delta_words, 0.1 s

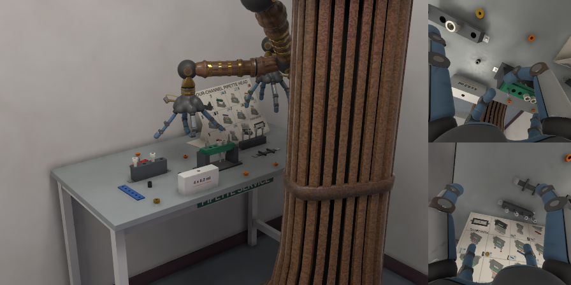R 257 706 2421, 0 100 0, -97 0 -23, 195, tips 0 -110 179, 109 0 179, 0 109 179, -109 0 179. L -112 747 2080, 0 100 -2, -31 2 95, 32, tips 0 26 163, 142 0 161, 0 -26 163, -144 0 160. Base. Camera 909, 0 35 94, 100 1 0

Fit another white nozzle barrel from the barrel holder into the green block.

R right 0 L left 50 down 8 near 17 tipaway 0 open 1t500500500i505500496m500499499r498500498 B500500500
